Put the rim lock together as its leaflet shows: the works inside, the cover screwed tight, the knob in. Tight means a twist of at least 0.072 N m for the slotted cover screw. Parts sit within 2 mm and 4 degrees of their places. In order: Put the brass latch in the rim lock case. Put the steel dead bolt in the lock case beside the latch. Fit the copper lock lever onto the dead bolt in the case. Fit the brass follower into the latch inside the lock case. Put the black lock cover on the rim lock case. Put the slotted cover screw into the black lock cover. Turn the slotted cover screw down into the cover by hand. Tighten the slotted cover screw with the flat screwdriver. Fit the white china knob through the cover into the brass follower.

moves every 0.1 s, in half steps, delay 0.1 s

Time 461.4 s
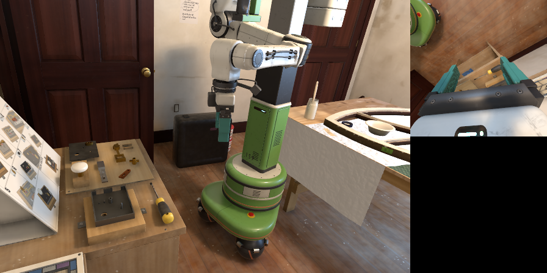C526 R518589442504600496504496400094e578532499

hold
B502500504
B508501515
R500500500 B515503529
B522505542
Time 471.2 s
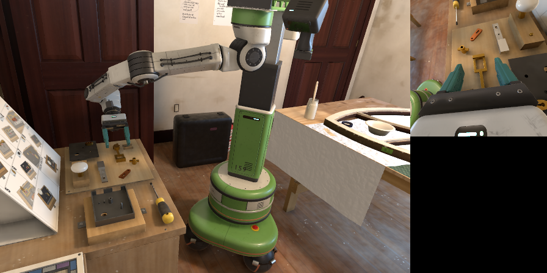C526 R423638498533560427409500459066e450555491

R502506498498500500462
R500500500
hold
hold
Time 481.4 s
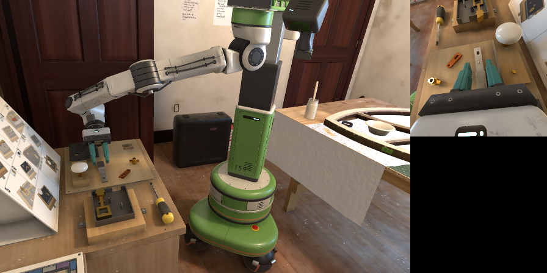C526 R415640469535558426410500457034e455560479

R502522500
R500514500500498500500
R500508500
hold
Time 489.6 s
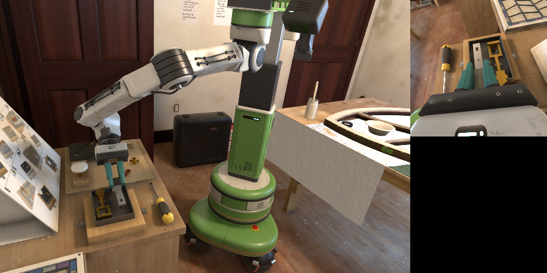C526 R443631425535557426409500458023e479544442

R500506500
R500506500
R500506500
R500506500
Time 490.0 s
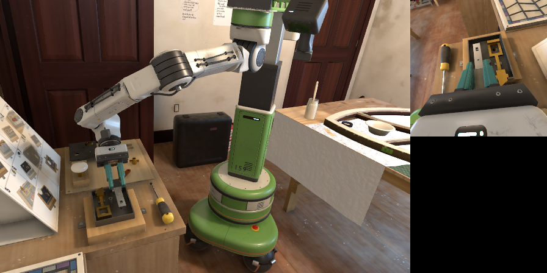C526 R443633425535557426409500458023e479545442

R500506502
R500508502
R500510502
R500508500
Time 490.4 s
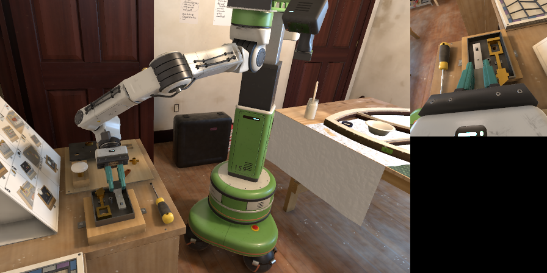C526 R443635425535557425409500458023e479547442

R500508500
R500508500
R500508502
R500504500
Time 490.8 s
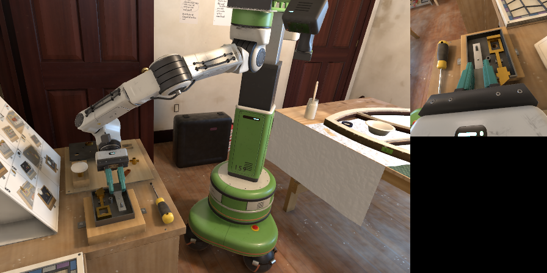C526 R443637425535557426409500458023e478548443

R500502500
hold
hold
R500500500502500500510
R500500500502500500504
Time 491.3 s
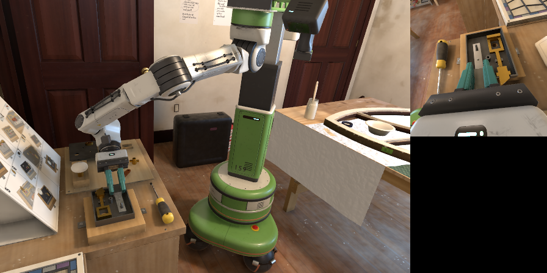C526 R443637425535557426409500458023e478549443

hold
hold
hold
hold
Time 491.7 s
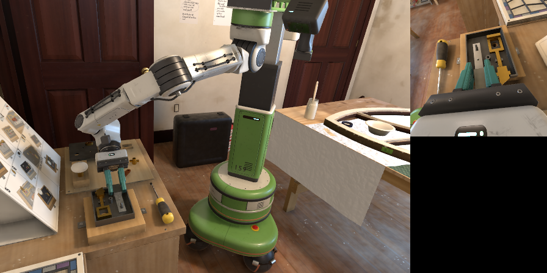C526 R443638425535557426409500458027e479549443

R502494500
R500480500
R500466512500484502500e496482502
R496460536504452504500e484498514
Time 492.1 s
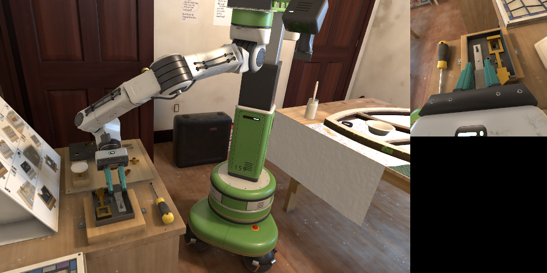C526 R443635425535558426410500457027e479547442

R494468554508426506500e476520524
R494484562508414506500
R494498562506412506500e476542532
R494506560504412506500e478542530
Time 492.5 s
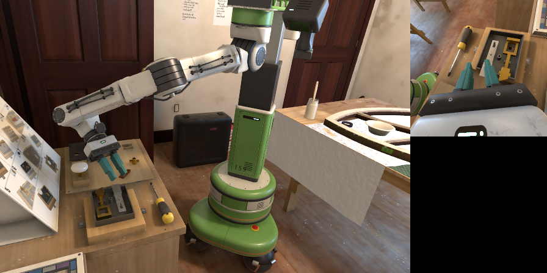C526 R442630438568563462451500413027e474553448

R494506556502412508500e488540518
R494510554500412508500e504544506
R496510552500412506500e518542494
R496510552500412504500e532540482
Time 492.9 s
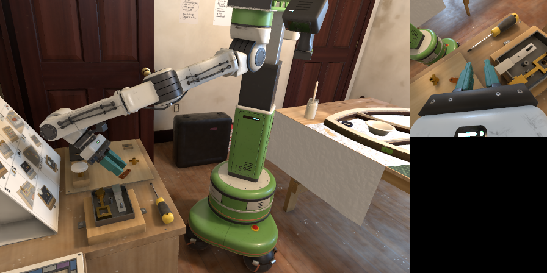C526 R441632449574567509512500401027e474561450

R494512554498412504500e552538466
R494516556498412504500e572538451
R494518558498412504500e590540445
R494524558498412502500
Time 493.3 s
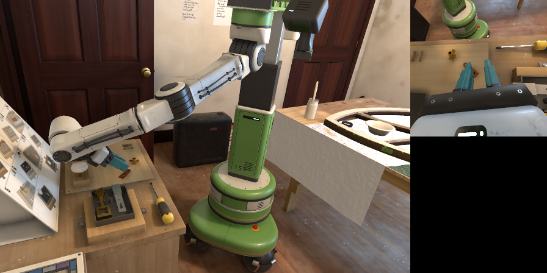C526 R440635461552569549569500428027e487569441

R494530554500418502500
R496534540500434502500
R496530524500456500500
R498518512500480500500
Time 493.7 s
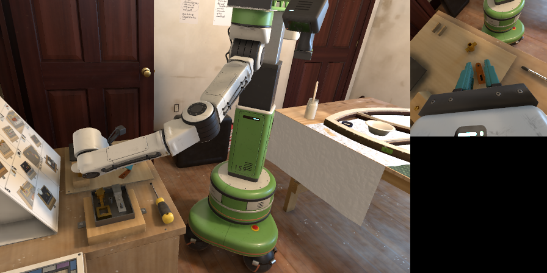C526 R439641469524570568594499467027e504580436

hold
hold
R500498500500500500500
R500500500
R502508500
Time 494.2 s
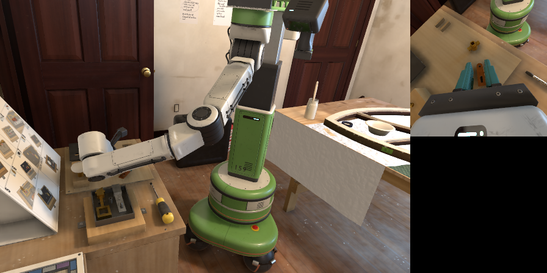C526 R439642470522570568595500470027e506580436

R502516500
R502516500e498502502
R500512502e498500502
R500508500e498500500
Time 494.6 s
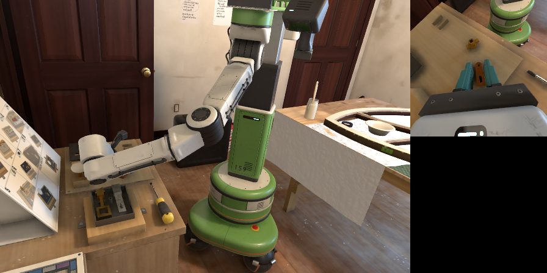C526 R439645470522569568595499470027e505581436

hold
R500500500
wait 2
R500498500500500500472
hold
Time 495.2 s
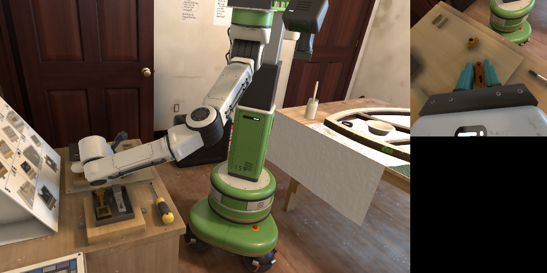C526 R439645470522570568595500470027e505581436

hold
R500500500
hold
hold
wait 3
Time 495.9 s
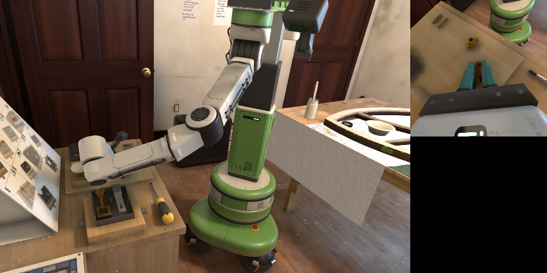C526 R439645470522570568595500470016e505581436

hold
R500494500
R500484500
R504468490500514500500
R508448466500546500500
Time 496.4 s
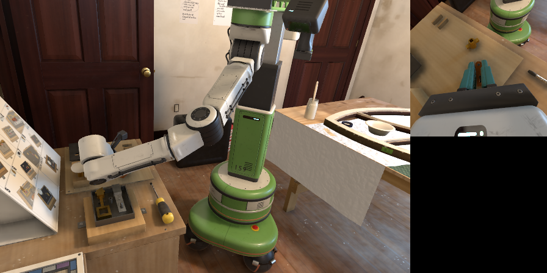C526 R439643469523569568595499469016e504580436

R510442444500574500500
R511452430500588500500e398432533
R513468426500592500500e406436539
R513476426498594500500e420440537
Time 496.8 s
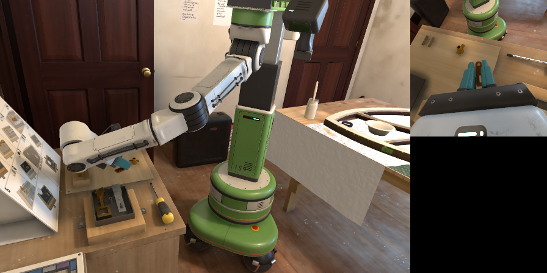C526 R441634457553570548567500426016e486567441

R513482428498594500500e442442528
R513484428498594500500e460442516
R513486428500594498500e484444504
R513486428500592500500e500442488
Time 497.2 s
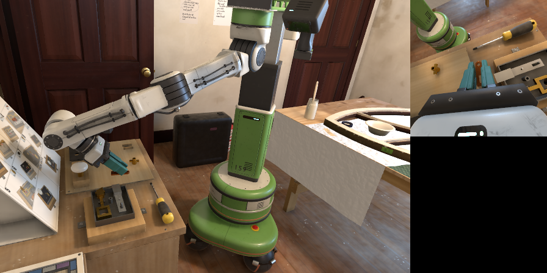C526 R443630444571570511515500401016e478558445

R513486428500592500500e516440476
R513486424498592500500e526436470
R513492424500590500500e544442462
R515500420500586500500e554450460
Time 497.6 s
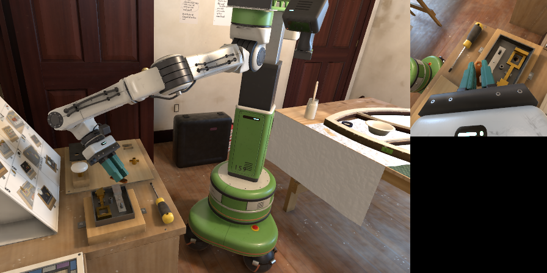C526 R446628429562570464450500413016e480546441

R513512428500576500500e552462464
R508524450500558500500e534476478
R504526474500538500500e520492488
R502516490
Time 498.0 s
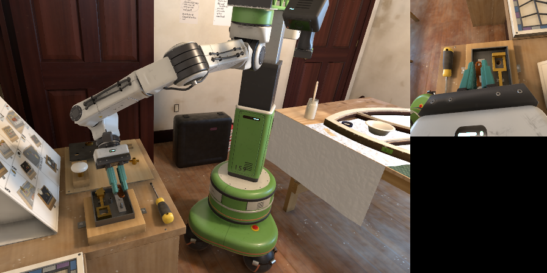C526 R448631414533570436411500454016e490538433

hold
hold
hold
R500500502
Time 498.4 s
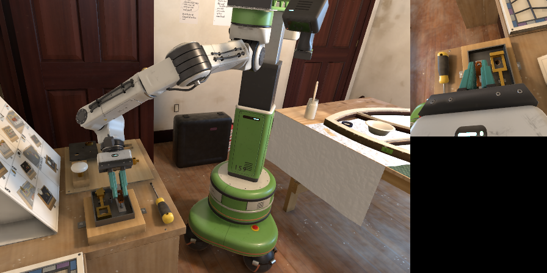C526 R448632413530570435409500458016e491538433

R500502502
R500504500
hold
R500504500
R500506500
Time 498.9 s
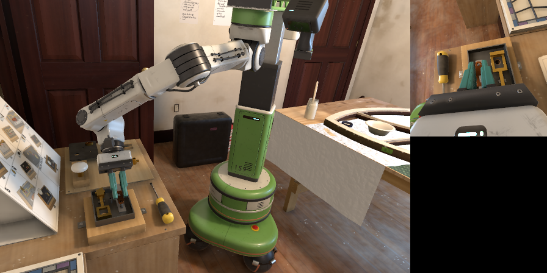C526 R448633413530570435409500458016e491539433

R500506500
R500506500
R500508502
R500508502
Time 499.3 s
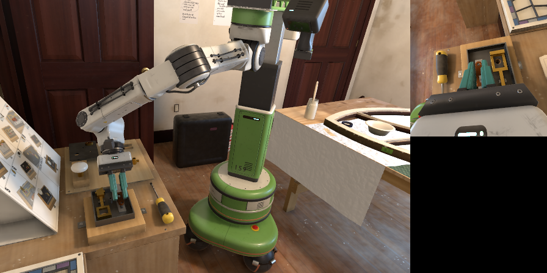C526 R448635413530570435409500458016e490540433

R500508500e508512494
R502508500
R502508500e508520496
R500506500e508514496
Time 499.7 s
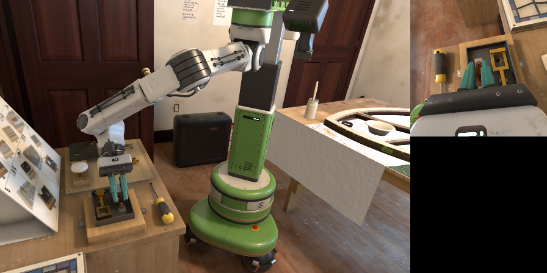C526 R448637413530570435409500458016e491543433

R500508500
hold
hold
R500502500500500502510
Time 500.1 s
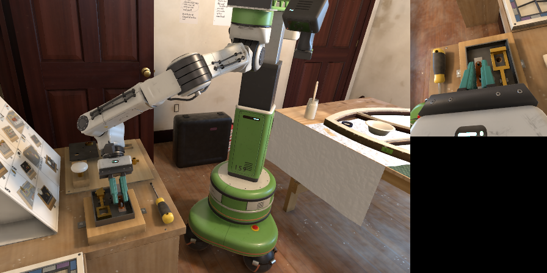C526 R448637413530569435409500458016e492544433

R500502500500500502507
hold
hold
R502492500
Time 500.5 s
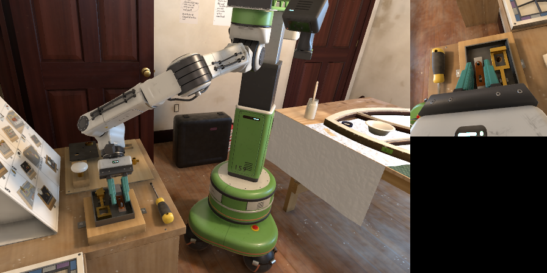C526 R448638413530570435409499458025e492544433

R502478500
R498462514500508500500
R492446544498524498500
R489446576496540498500
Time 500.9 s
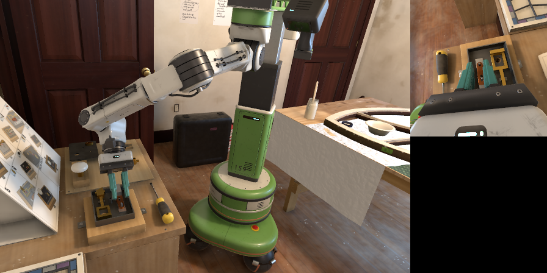C526 R448631417525569432406499465023e493538432

R485466602494552498500e474452518
R485488618494560498500e458470528
R483500624492566498500e450484534
R483504622492568500500e444492540
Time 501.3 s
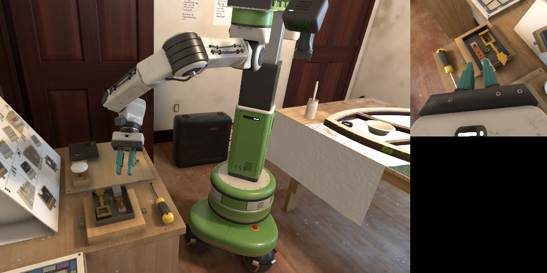C526 R445626437500566425400499500023e488532435

R483506622492570500500
R483506622494568502500
R483510624494566502500
R485516614494560504500
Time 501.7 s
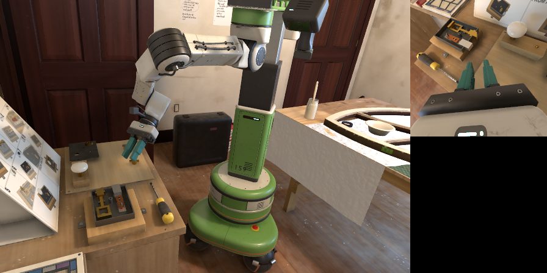C526 R442628466458562433415500553023e474533447

R487526600496550504500e446532556
R491534574498536502500e456536548
R492540546498526500500
R496534522498516500500
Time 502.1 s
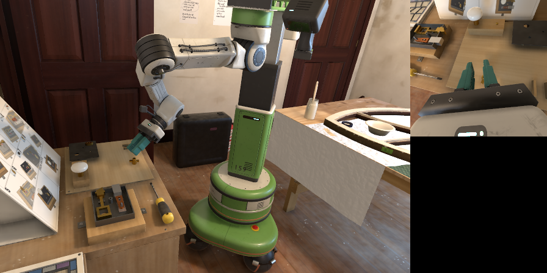C526 R440635482440559447434500575023e465540457

hold
R500504502
hold
hold
R502510500
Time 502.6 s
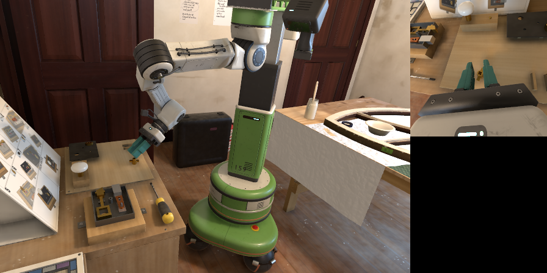C526 R439637483438559448436500577023e465542457

R502518500
R500520500
R498514500
R500508500
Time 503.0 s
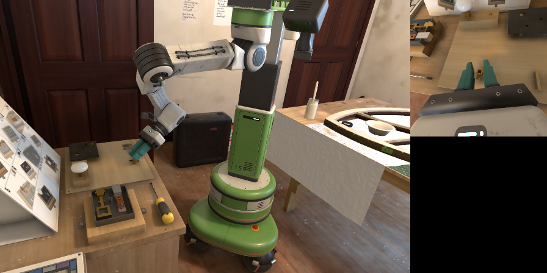C526 R439641483438559448436500577023e464545458

hold
hold
R500498500500498500477
hold
hold
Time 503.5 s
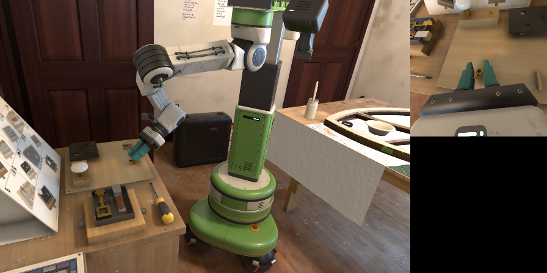C526 R440641483438559448436500576023e464545458

hold
hold
hold
hold
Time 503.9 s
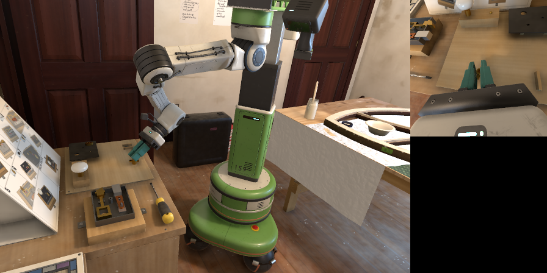C526 R440641483438559448436500576013e464545458

hold
R500498500
R502488500
R502474496
R500452476500498500500
R498436450500496500500
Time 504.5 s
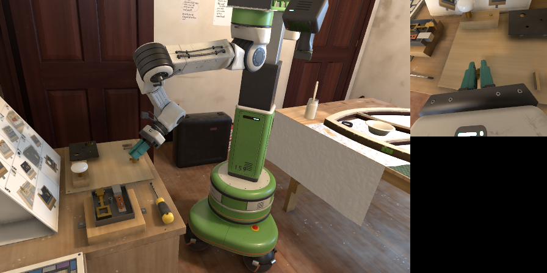C526 R440637482438559448436500576013e466540456

R499442418500492500500e565436431
R499460396500492500500e599464407
R499478384500490502500e613478403
R497484382500490502500e607482423
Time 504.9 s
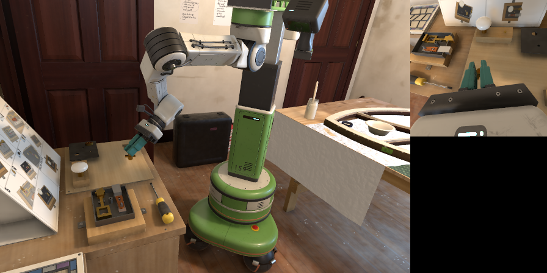C526 R439628467441559445432501573013e478531444

R497488382500490500500e594474443
R497488380500488500500e590484453
R497488382500488500500e580482463
R499488382500490500500e578490469
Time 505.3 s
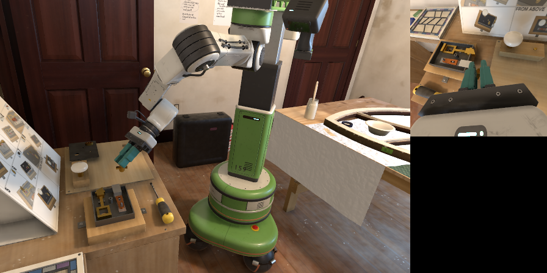C526 R438625439446559440426500567013e502526428

R499488382500490500500e574496473
R499494382500490500500
R497506394500492500500
R499520408500494500500
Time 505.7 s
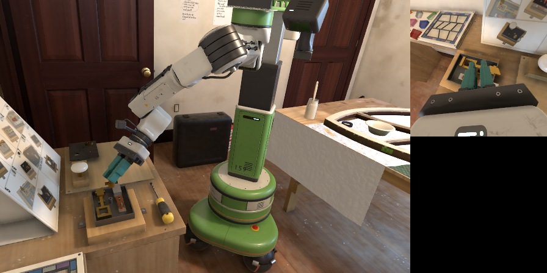C526 R437623415451559436421500561013e514526424

R500534438500494500500
R500540466e510546492
R500530488500498500500e514544492
R502516496e514532494
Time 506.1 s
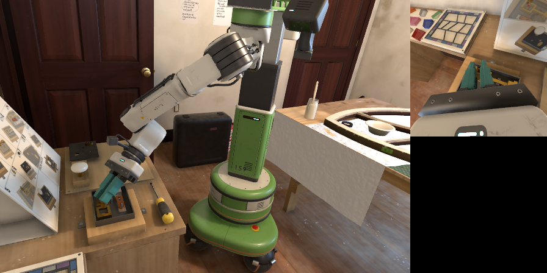C526 R437629404453559435419501559013e516531423

hold
hold
hold
hold
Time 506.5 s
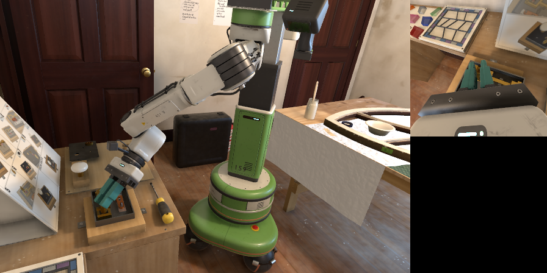C526 R437632403453559434419500558013e518535422

hold
R500500500
R500502500
R500504500
R500506500
R500506500
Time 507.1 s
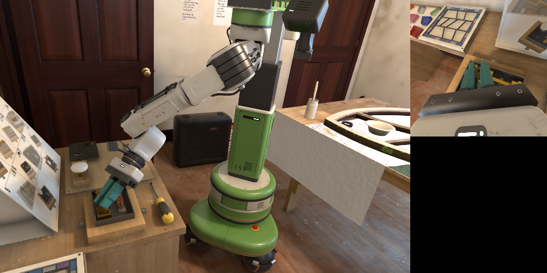C526 R437633403453559434419500558013e517536422

R500506500
R500506500
R500508500
R500508502
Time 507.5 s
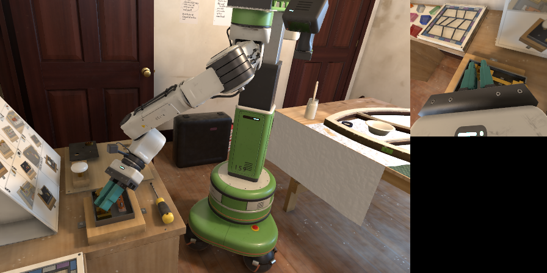C526 R437634403453559434419500558013e517537422

R500506502
hold
hold
R502502500500500500515
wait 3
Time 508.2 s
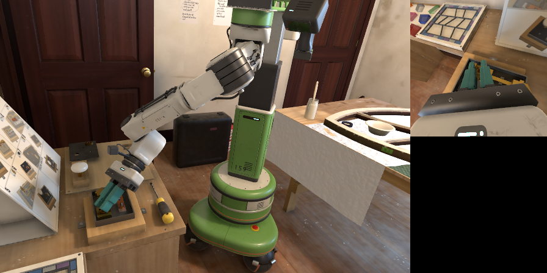C526 R437635403453559434419500558013e517538422

hold
hold
hold
hold
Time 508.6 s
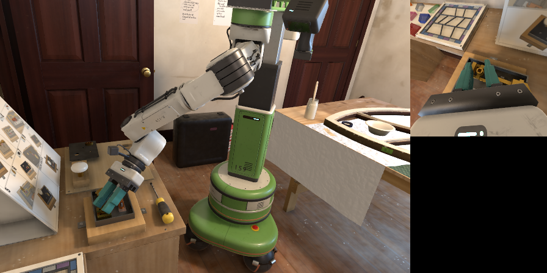C526 R437635403453559434419500558028e517538422

R500498500
R500496500
R498488502502498500500
R492462514508484496500
R484438532518468490500
R468440564528452486500
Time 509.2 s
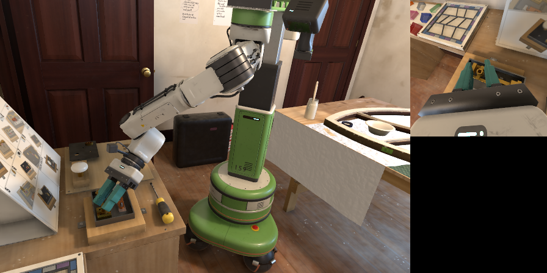C526 R436630405459563434415500552028e514532423

R455460594536442486500
R447484614542432490500e400520539
R447498616546426494500e402540543
R447504616544422500500
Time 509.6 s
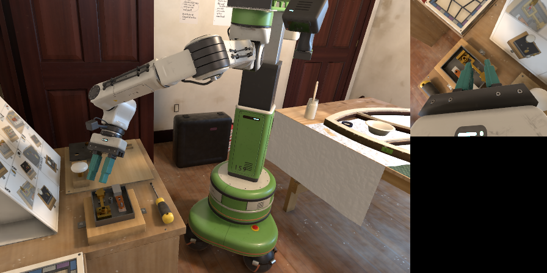C526 R427623424493581442401499511028e495534431

R449504614542420506500
R449504612538418512500
R449506610534418516500e452546536
R449506610528416518500e460538534
